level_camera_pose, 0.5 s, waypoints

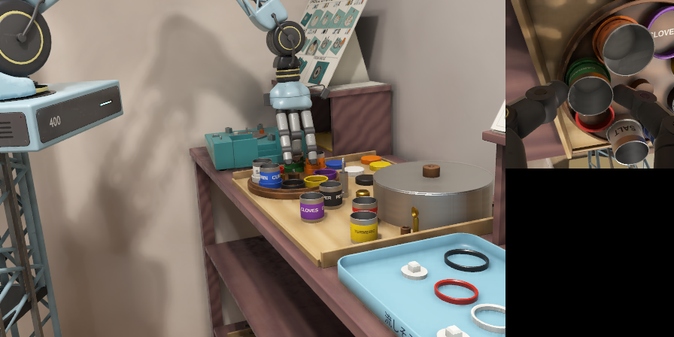R 79 327 1354, 1 100 -7, 9 -7 -99, 45, tips 0 -35 176, 30 94 176, 0 33 178, -30 107 170. Camera 402, -2 26 97, 100 7 0
R520582588501600493509493401045t500500500i500500500m500500500r500500500

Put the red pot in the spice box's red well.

R520578588501600493509493401055t500495500i500525486m500505500r500515488
